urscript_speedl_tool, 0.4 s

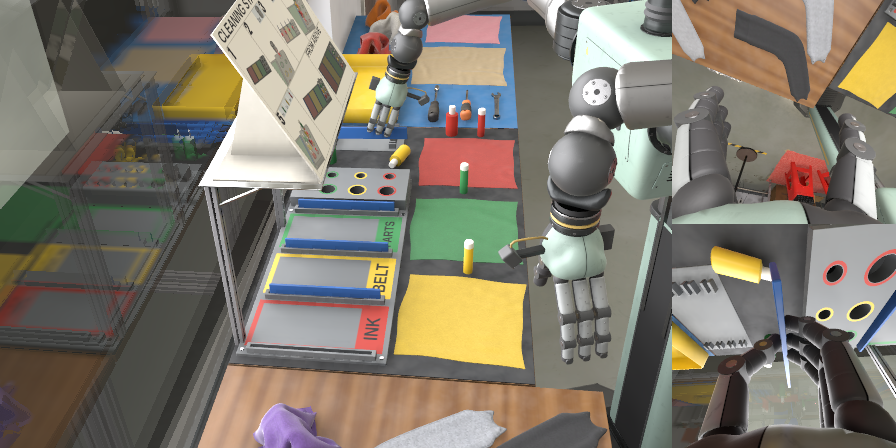R 50 960 1765, -31 95 5, -16 0 -99, 0, tips 0 -10 145, 23 7 146, 0 8 147, -23 9 146. L 259 721 779, 0 100 0, -17 0 99, 126, tips 0 76 145, 23 -74 147, 0 -74 147, -23 -74 147. Base. Camera 1097, -4 58 81, 100 7 0

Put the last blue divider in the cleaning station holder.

speedl(in_tool([0.013, 0.217, 0.013, 0.00, 0.00, 0.00]), a=5) # right
rq_move(255) # right
set_thumb([0.000, 0.000, 0.000]) # right
set_index([0.000, 0.000, 0.000]) # right
set_middle([0.000, 0.000, 0.000]) # right
set_ring([0.000, 0.000, 0.000]) # right
speedl(in_tool([0.001, -0.001, 0.001, 0.00, 0.00, 0.00]), a=5) # left
rq_move(0) # left
set_thumb([0.000, 0.000, 0.000]) # left
set_index([0.000, 0.000, 0.000]) # left
set_middle([0.000, 0.000, 0.000]) # left
set_ring([0.000, 0.000, 0.000]) # left
set_base([0.000, 0.000, 0.000])
